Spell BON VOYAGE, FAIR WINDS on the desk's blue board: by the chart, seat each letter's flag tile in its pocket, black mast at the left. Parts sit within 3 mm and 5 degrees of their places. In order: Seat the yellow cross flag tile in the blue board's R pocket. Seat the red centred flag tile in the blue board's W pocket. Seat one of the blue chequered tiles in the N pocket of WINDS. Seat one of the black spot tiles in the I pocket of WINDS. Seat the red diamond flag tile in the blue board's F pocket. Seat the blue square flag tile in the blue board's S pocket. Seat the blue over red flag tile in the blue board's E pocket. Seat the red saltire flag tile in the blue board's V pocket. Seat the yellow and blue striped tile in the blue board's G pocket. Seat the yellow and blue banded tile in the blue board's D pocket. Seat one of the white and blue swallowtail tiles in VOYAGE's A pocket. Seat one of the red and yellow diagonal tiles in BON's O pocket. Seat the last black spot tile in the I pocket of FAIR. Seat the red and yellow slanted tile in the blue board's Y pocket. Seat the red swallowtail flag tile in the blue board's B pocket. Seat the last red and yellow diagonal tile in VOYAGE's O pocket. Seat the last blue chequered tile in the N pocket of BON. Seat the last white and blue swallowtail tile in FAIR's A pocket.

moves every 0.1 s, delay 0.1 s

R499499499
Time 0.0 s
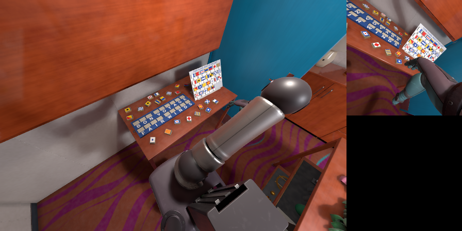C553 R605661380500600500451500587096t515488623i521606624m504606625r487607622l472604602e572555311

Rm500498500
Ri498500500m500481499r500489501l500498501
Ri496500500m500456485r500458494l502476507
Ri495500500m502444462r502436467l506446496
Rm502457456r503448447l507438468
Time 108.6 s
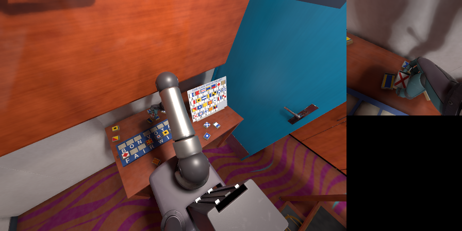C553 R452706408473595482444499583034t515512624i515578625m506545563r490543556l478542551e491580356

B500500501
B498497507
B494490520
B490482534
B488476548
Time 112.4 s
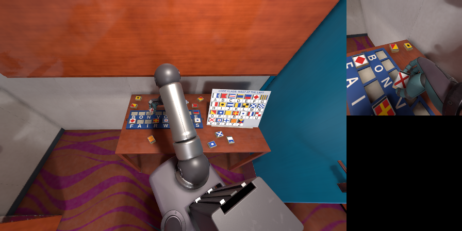C553 R452689408473595482445499583034t515512624i515578625m506545563r490543556l478542551e492567349

R503500500500494500500
R506499501501485499500
R510499502502476499500t500512499i500488498
R515499503502466498500
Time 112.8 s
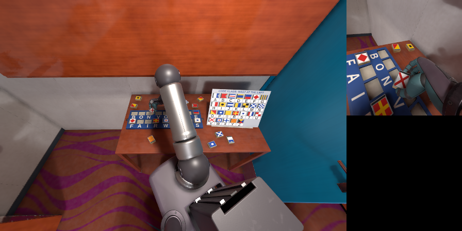C553 R453689408475595480437499577034t515512624i515578625m506545563r490543556l478542551e492568350

R519500503502459498500
R521501502503454497500
R521502501503453498500t500511499i502489499
R519505501503457498500
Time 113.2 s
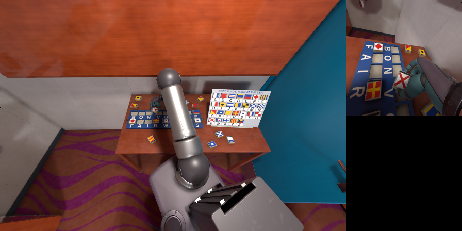C553 R460689409490596475406499534034t515512624i514578625m506545563r490543556l478542551e493577355

R516508501502464499500
R512511501501474499500
R507513500501484500500
R503512499
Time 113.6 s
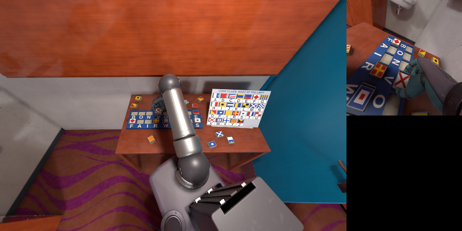C553 R465692410500597475400500502035t515512624i515578625m506545563r490543556l478542551e494585358

R501509499
R500505499
hold
hold
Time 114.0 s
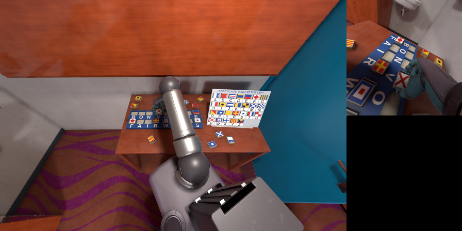C553 R465695410500597475400500498035t515512624i515578625m506545563r490543556l478542551e494589360

hold
R499502500
R498505500
R498508500
R499508499e504507503
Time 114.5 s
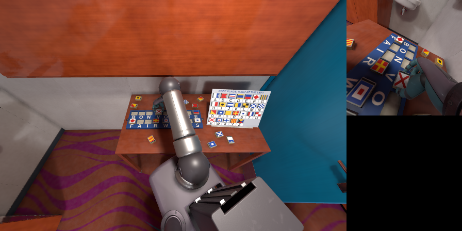C553 R465697410500597475400500498035t515512624i515578625m506545563r490543556l478542551e493590360

R500506498e503504501
R501504497500501501500
R501503499495501500500
R501504502490500500500
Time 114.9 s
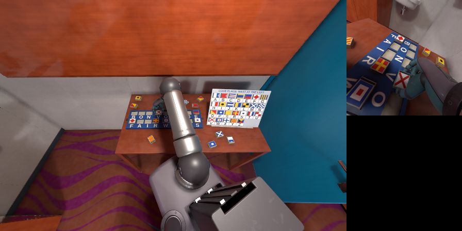C553 R464698409500597474400499499034t514512624i515578625m506545563r490543556l478542551e494591361

R501505503487500500500
R501505504488500500500
R501502502491500500500
hold
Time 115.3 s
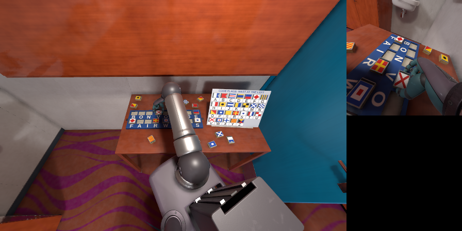C553 R464699410500593463400500499034t515512624i515578625m506545563r490543556l478542551e495599363

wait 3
R500500499t500509500i501491499
R500499499t500503500i500497500
Rt500499500i500501500
R500497499t500497500i500503500
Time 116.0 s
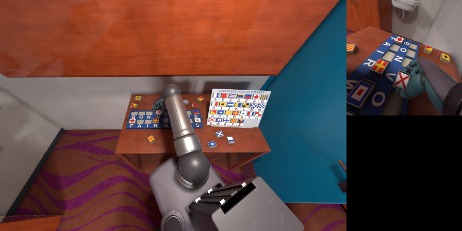C553 R464699410500592460400500499035t515512624i515579626m506545563r490543556l478542551e496602364

R500492499t500495500i500505500
R501486498t500492500i500510500m500499505r500498504l500499501
R506479494501499500500t500496500i500507500m500499506l501498505
R512474489502497500500m500500506r500498507l500499504
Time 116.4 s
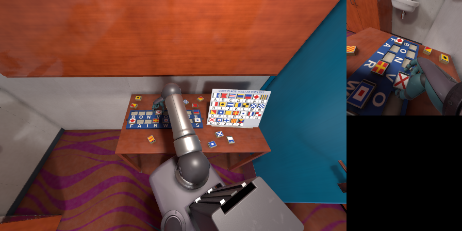C553 R465696410500592460400500499046t515504624i515588626m506544566r490541559l478540553e496599363

R525475478504493500500m500500506r500500504l500499503
R536479467506490501500m500500506r500500502l500500502e508454488
R548485457508487501500r500500502e512452486
R554488451508486501500l500500502e516453485
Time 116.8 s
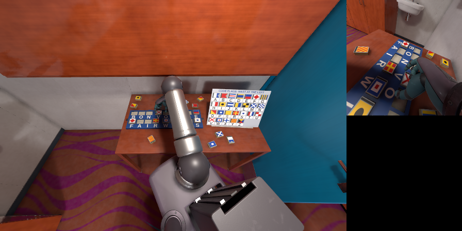C553 R473690403503594465400499491046t515505624i515588626m506544573r490541562l478540556e496588360

R557491448508485501500r500500502e517457484
R558493447508484501500r500500502l500500502
R559495447509484502500
R559497447509484502500l501500501
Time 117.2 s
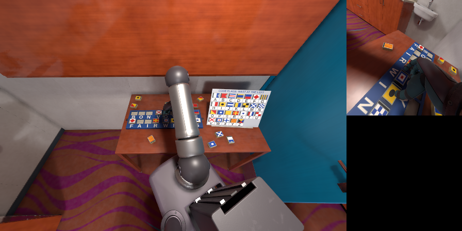C553 R492687387506597475403500474046t515505624i515588626m506544574r490541565l478540558e502573355

R559498447508484503500r500499501
R559500447508484503500l501499501e527478488
R560501447508484504500e530482489
R559503447508484504500e532485490
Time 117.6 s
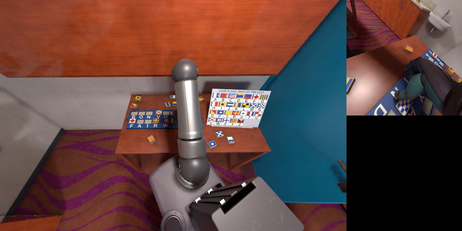C553 R513687368506599488411500455046t515505624i515588626m506544574r490540566l479539560e512562350

R559505447507484504500e532490492
R557507449507484504500e533494494
R552511454506486504500
R544514461505488504500
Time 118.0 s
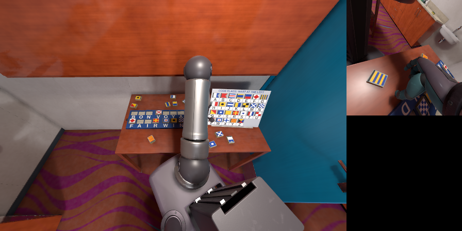C553 R532689353502600497420500440046t515505624i515588626m506544574r490540566l479539560e522559347

R531516472503492503500
R519516483502495501500
R509513491
R503510496
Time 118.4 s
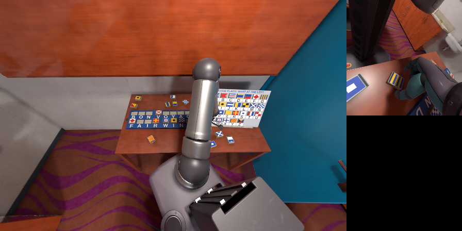C553 R540694346500600500425500434046t515505624i515588626m506544574r490540566l479539560e528562349

hold
hold
hold
hold
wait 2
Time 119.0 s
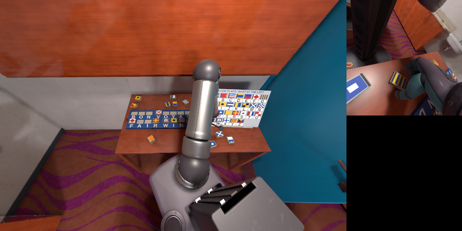C553 R540696345500600500425500434046t515505624i515588626m506544574r490540566l479539560e529564350

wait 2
R500503499t500512500i500489500
R500507499
R500512500t500511500i500489500
R500514500t500509500
R500513499i500494500
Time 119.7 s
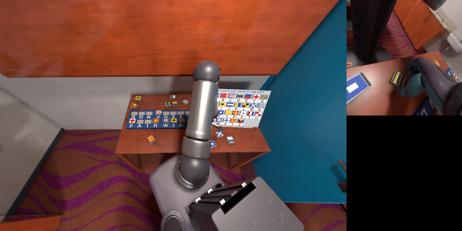C553 R540698345500600500425500434029t515517624i515577626m506544574r490540566l479539560e529565351

R500509499t500502500i500495500
R500505499t500499500i500499500
Rt501504499i501495499m500500499r500500499l500500499
Rt501510498i501491498m500500497r500500497l500500498
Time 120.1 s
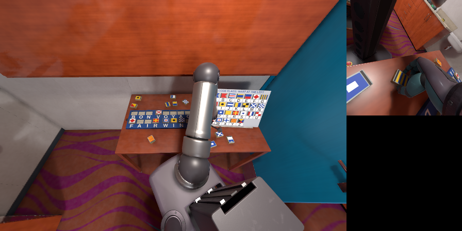C553 R540701345500600500425500434025t515519625i515574626m506544574r490540566l479539560e530568353

Rt501513497i501487497l501500497
Rm500500497r500500497
Rt500513498i501487498m500500497r500500497l501501497
Rm500500497r500500497
Rm500500497r500500497l500500498
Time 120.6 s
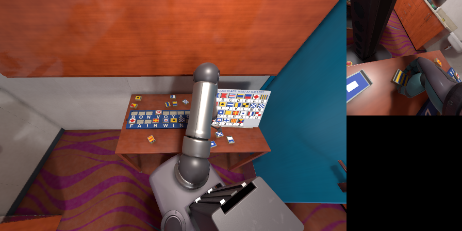C553 R540701346500600500425500434022t515521624i515573625m506544570r490540563l479539556e530568353

R500496499m500500497r500500497l500500498
R500489499
R500480501500502500500t501512498i502488498m500500497r500501497l500501498
R499470504500505500500t501511498m500500497l500501498e498476484
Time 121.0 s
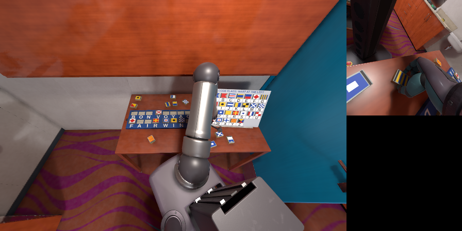C553 R540700345500600500425500434022t515521624i515573626m506544566r491540559l479539554e530567352

R498467512501513501500t501510498i501489498e501475482
R497468522501523501500m500501498r499501499l500501499e504478482
R496476531502532501500t501511498e506485486
R495484538502538501500e508491491
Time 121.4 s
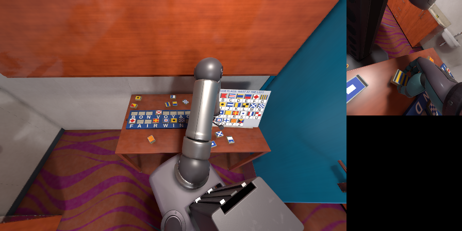C553 R540690350499600501415500448023t515521624i515573626m506544563r490541557l479541552e530559346

R495491541502541501500t501512498r500502499l500501499e509495494
R494495543502543501500e508496495
R494497543503544501500
R494497544503544500500
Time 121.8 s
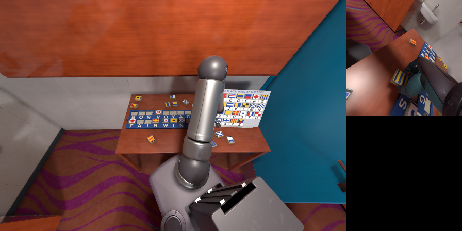C553 R538687362500600503401500485023t515521624i515573626m506545563r490542556l478542551e532558345

R494498543503544500500
R494499544503544499500
R493500543503544499500t501510498
R493500544503544498500
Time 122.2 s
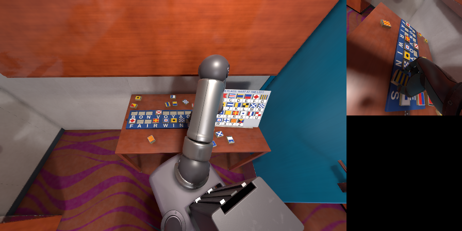C553 R536686377502600505406500535023t515521624i515573626m506545563r490543556l478542551e532556343

R493501543503544498500
R493502544502544498500
R493503544502545497500t501512498i502488498
R493504544502545497500
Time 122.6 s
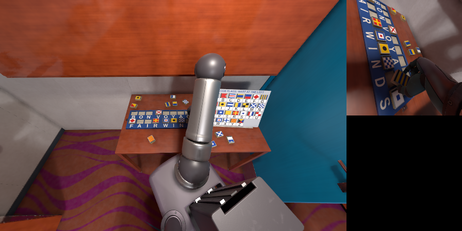C553 R534687392506600505435500576023t515521624i515573626m506545563r490543556l478542551e528555343

R493506540501542497500
R493510536501538498500
R494513529500531498500
R496515520500521498500
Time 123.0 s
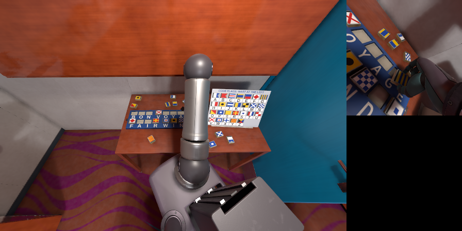C553 R532688406511599502477500597023t515521624i515573626m506545563r490543556l478542551e517557346

R498515511500512498500
R499513504
R499509501
R500504500501501500500
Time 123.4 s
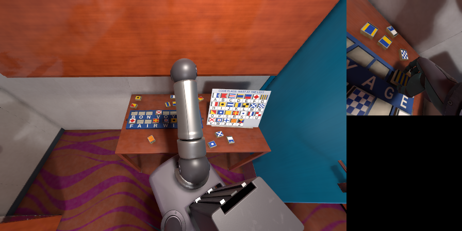C553 R531693412512599500497501600023t515521624i515573626m506545563r490543556l478542551e507563350

R500502499
hold
hold
hold
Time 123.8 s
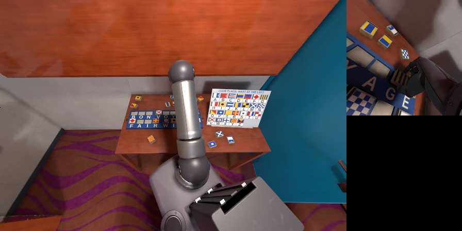C553 R531695412512599500497500600023t515521624i515573626m506545563r490543556l478542551e506565351

R499502498
R499504497501501500500
R498507497
R498507498
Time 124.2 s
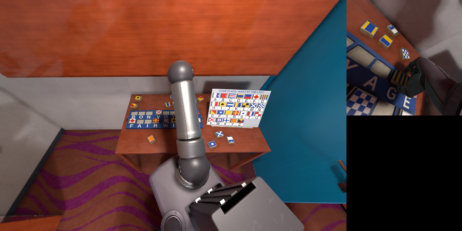C553 R530696411512599501498499600023t515521624i515573626m506545563r490543556l478542551e504566352

R498506499
R498505499
R499504499500500503500
R502504499500500507500
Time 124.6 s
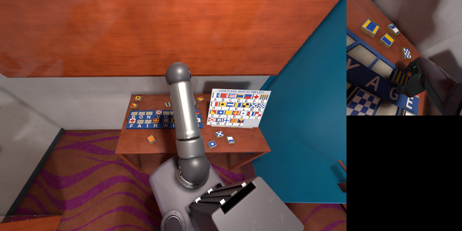C553 R530698411512599501498499600023t515521624i515573626m506545563r490543556l478542551e503568352

R504504499500500510500
R504503500500500510500
R503501500500500507500
hold
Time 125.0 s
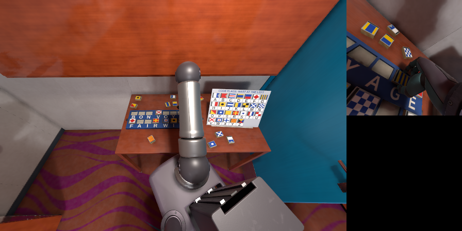C553 R530699411503600501498499600023t515521624i515573626m506545563r490543556l478542551e512568353

Rt501510498i501489497
hold
hold
Rt501513498i501488498
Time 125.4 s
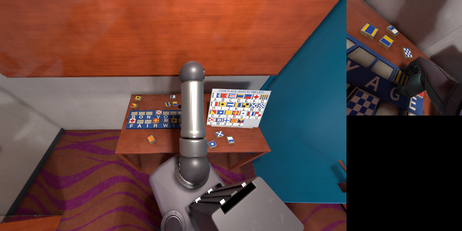C553 R530699411501600501498499600023t515520624i515572625m506545563r490543556l478542551e516567353

Rt501507499i501494499
Rt499500500i500500501
R500498499t500497500i500502500
R500497499t500495500i500504500
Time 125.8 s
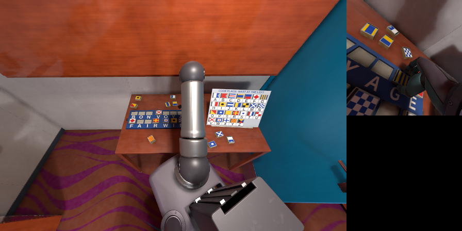C553 R530699411501600501499499600025t515520624i515574626m506545563r490543556l478542551e516567353

R500494499t500492500i500507500m500499503r500499502l500499501
R500489499t500494500m500499507r500497503l501498505
R497481500500502500500i500504500m500498507r500498506l500498504
R492474503500506500500m500499507r500499504l501498504
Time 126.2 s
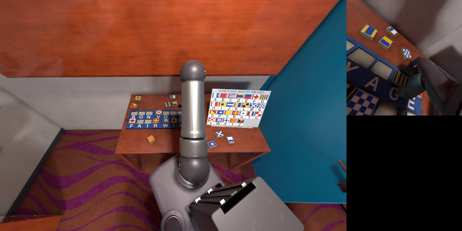C553 R530696411501600501499499600035t515512624i515581626m506543569r490540559l478540554e516565352

R482472509500514500500m500500505r500500503l500499504
R470476516500524500500r500500502l501500504
R458484522499533500500m500501502r500500502
R449489527500540500500r500500502
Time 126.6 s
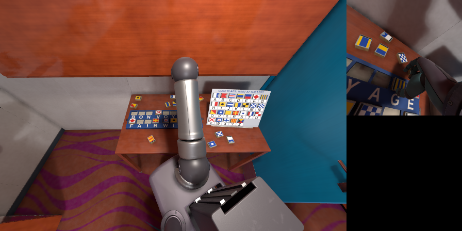C553 R524689415501600500516500599035t515512624i515581625m506543573r490540563l479539558e508561348

R443493529500544500500r500500502l500500501
R440496530501545500500r500500502e399552478
R439498530501545500500r500500502
R440501530501545500500
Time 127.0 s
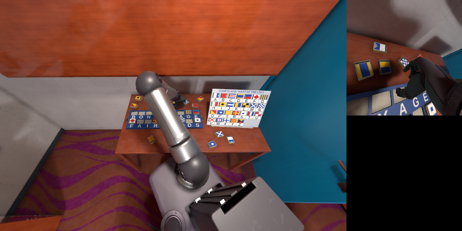C553 R507687424500600499561501579036t515512624i515581625m506544574r490540565l479539559e475571343

R444505528500543500500
R451511524500538500500
R463515517500529499500
R477517510500519500500
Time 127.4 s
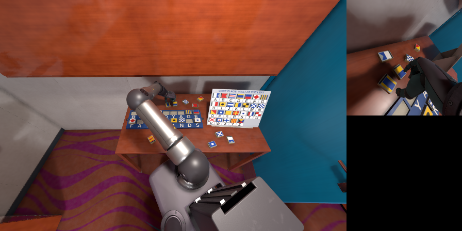C553 R489689434499600500591500542036t515512624i515581625m506544574r490540566l479539559e460591342

R488515505500510500500
R496511502
R499508500
hold
